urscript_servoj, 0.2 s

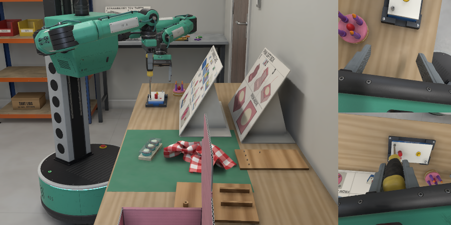R joints 102 29 -86 98 101 -98 -160, 569 -89 186, 0 -1 -100, -77 64 0, 29. L joints 94 52 -97 133 74 -59 31, 473 106 69, 28 -41 -87, -82 -58 0, 86. Torso joints 467. Base. Camera 1679 -1422 582, -57 75 -34, 80 60 -1
servoj([1.7779, 0.5042, -1.5073, 1.7084, 1.7693, -1.7136, -2.7967]) # right
rq_move(188) # right
servoj([1.6388, 0.9016, -1.6993, 2.3182, 1.2916, -1.0264, 0.5411]) # left
rq_move(56) # left
set_torso([0.467])
set_base([0.000, 0.000, 0.0000])

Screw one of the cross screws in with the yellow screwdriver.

servoj([1.7673, 0.5055, -1.5109, 1.7140, 1.7597, -1.7059, -2.7931]) # right
rq_move(253) # right
servoj([1.6384, 0.9014, -1.6996, 2.3172, 1.2917, -1.0261, 0.5404]) # left
set_base([0.000, 0.000, 0.0001])
